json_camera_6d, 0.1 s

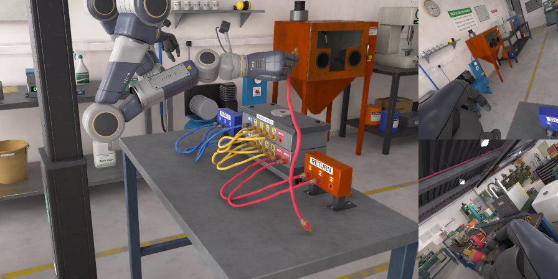R 224 -212 1116, 76 -6 65, 65 5 -75, 4, tips 19 32 125, 19 59 126, 7 45 63, -10 43 56, -22 42 51. L -146 -361 1781, 37 80 47, -36 59 -73, 19, tips 15 -23 124, 15 -71 126, 7 -44 74, -10 -41 66, -22 -39 59. Base. Camera 1445, 0 -95 -31
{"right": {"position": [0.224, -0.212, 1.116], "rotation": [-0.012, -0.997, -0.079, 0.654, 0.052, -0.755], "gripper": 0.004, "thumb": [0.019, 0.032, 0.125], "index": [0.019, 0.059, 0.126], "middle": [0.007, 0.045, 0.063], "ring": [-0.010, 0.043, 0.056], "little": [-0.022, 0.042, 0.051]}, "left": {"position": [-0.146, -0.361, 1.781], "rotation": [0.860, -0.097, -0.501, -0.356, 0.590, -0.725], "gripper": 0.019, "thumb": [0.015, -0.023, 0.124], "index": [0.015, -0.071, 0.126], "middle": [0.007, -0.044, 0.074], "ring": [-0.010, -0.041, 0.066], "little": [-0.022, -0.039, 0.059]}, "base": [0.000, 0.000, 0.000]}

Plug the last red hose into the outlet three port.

{"right": {"position": [0.214, -0.187, 1.159], "rotation": [0.098, -0.995, -0.035, 0.646, 0.090, -0.758], "gripper": 0.000, "thumb": [0.022, 0.058, 0.115], "index": [0.021, 0.035, 0.115], "middle": [0.007, 0.045, 0.063], "ring": [-0.010, 0.043, 0.056], "little": [-0.021, 0.041, 0.051]}, "left": {"position": [-0.146, -0.361, 1.781], "rotation": [0.860, -0.098, -0.501, -0.356, 0.589, -0.726], "gripper": 0.020, "thumb": [0.015, -0.023, 0.124], "index": [0.015, -0.071, 0.126], "middle": [0.007, -0.044, 0.075], "ring": [-0.010, -0.041, 0.066], "little": [-0.022, -0.039, 0.060]}, "base": [0.000, 0.000, 0.000]}
